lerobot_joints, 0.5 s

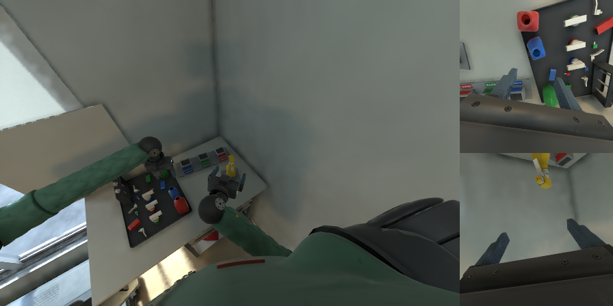R joints -7 13 -43 140 -63 -96 54, 491 -130 348, 78 -52 -36, 56 83 0, 110. L joints 51 45 -71 116 61 -92 56, 639 166 241, 0 0 -100, 15 99 0, 70. Torso joints 945. Base. Camera 135 -19 902, 63 -19 -75, -29 -96 0
{"right_j1.pos": -6.7, "right_j2.pos": 13.0, "right_j3.pos": -43.5, "right_j4.pos": 139.7, "right_j5.pos": -63.0, "right_j6.pos": -95.8, "right_j7.pos": 54.3, "right_grip.pos": 100, "left_j1.pos": 51.0, "left_j2.pos": 45.4, "left_j3.pos": -70.8, "left_j4.pos": 115.9, "left_j5.pos": 61.4, "left_j6.pos": -92.5, "left_j7.pos": 56.4, "left_grip.pos": 64, "t1.pos": 945.5, "forward.pos": 0.0, "left.pos": 0.0, "turn_left.pos": 0.0}

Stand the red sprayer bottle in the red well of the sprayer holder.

{"right_j1.pos": -6.6, "right_j2.pos": 12.9, "right_j3.pos": -43.4, "right_j4.pos": 139.7, "right_j5.pos": -62.9, "right_j6.pos": -95.8, "right_j7.pos": 54.2, "right_grip.pos": 100, "left_j1.pos": 46.1, "left_j2.pos": 45.9, "left_j3.pos": -75.4, "left_j4.pos": 122.7, "left_j5.pos": 55.0, "left_j6.pos": -90.6, "left_j7.pos": 59.9, "left_grip.pos": 64, "t1.pos": 945.0, "forward.pos": 0.0, "left.pos": 0.0, "turn_left.pos": 0.0}
